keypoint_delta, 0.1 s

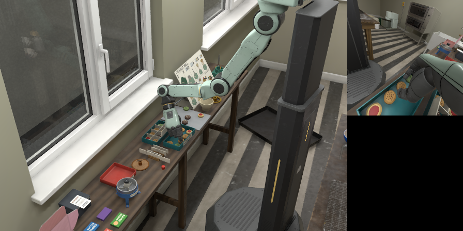R 31 1276 1714, 31 95 -1, -5 0 -100, 21, tips 20 28 148, 20 82 150, 8 53 79, -13 50 71. Camera 1321, 0 55 83, 100 1 0

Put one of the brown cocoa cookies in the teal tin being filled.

R506481519498503487491502497t500500500i500501500m500500505r500499507
